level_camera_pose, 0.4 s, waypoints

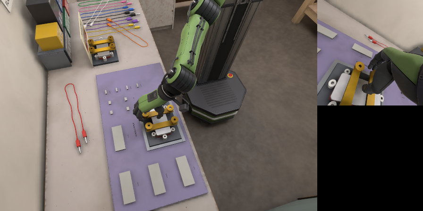R -28 655 335, 1 100 -2, -100 1 -9, 48, tips 15 16 124, 21 77 125, 5 81 126, -13 82 122. Base. Camera 728, 0 86 51, 100 -1 0
R493664334501600498400501491048t500500500i500500500m500500500r500500500 B500500500

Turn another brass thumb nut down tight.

R490664342495600503400495492045m499495499r500495500
